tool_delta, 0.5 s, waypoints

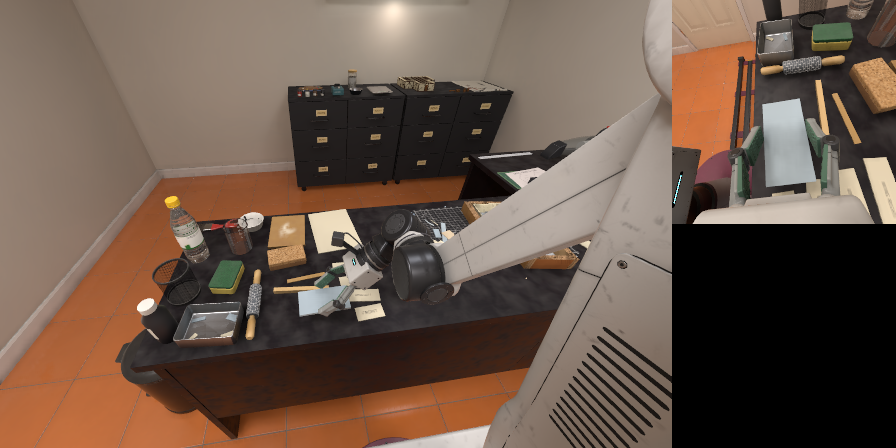R -32 517 354, -70 71 -12, -17 0 98, 64. Base. Camera 1338, 0 64 77, 100 0 0

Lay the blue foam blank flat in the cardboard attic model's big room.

R466637369464500536499
